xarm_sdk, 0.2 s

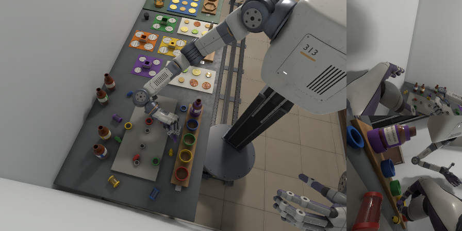R 400 -247 51, 32 64 -70, -57 72 39, 0, tips 15 35 124, 18 58 126, 6 44 67, -10 40 59, -21 40 53. L 424 113 414, -9 -85 -52, -85 34 -41, 96, tips 15 11 123, 21 -104 125, 4 -104 125, -13 -105 122, -28 -103 103. Base. Camera 662 -72 860, -37 -27 -89, -67 74 5
right.set_servo_cartesian([399.8, -246.9, 51.0, 150.9, 36.7, -159.8])
right.set_gripper_position(4)
right.move_thumb(14.6, 35.4, 124.1)
right.move_index(17.9, 57.7, 125.6)
right.move_middle(6.2, 44.0, 66.5)
right.move_ring(-9.6, 40.0, 58.8)
right.move_little(-21.1, 39.7, 53.4)
left.set_servo_cartesian([424.2, 113.0, 413.7, -141.4, -48.5, -142.6])
left.set_gripper_position(850)
left.move_thumb(15.1, 10.9, 123.4)
left.move_index(21.1, -103.7, 124.9)
left.move_middle(4.0, -104.4, 125.3)
left.move_ring(-12.5, -104.9, 121.6)
left.move_little(-28.2, -103.2, 102.9)
base.move(0.0, 0.0, 0.0)

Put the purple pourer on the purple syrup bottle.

right.set_servo_cartesian([439.6, -277.9, 69.0, 150.9, 36.7, -166.8])
right.set_gripper_position(0)
right.move_thumb(16.0, 44.7, 121.0)
right.move_index(17.2, 47.5, 121.3)
right.move_middle(6.2, 44.0, 63.5)
right.move_ring(-9.6, 41.0, 56.6)
right.move_little(-21.0, 40.6, 52.1)
left.set_servo_cartesian([424.6, 112.9, 413.6, -141.4, -48.5, -142.6])
left.move_thumb(15.1, 11.3, 123.5)
left.move_index(21.1, -103.4, 124.5)
left.move_middle(3.9, -104.6, 125.3)
left.move_little(-28.2, -103.3, 103.2)
base.move(-0.1, 0.0, 0.0)
